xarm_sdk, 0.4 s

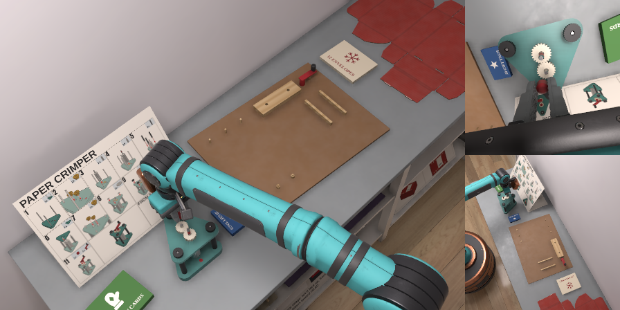R 556 344 185, 0 -1 -100, -35 94 -1, 17. Camera -152 376 1403, 55 -14 -82, -34 -94 -7
arm.set_servo_cartesian([556.1, 343.5, 184.6, -179.6, 0.1, -159.4])
arm.set_gripper_position(129)

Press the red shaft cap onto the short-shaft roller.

arm.set_servo_cartesian([551.4, 349.6, 187.8, -179.9, -0.1, -159.4])
arm.set_gripper_position(117)
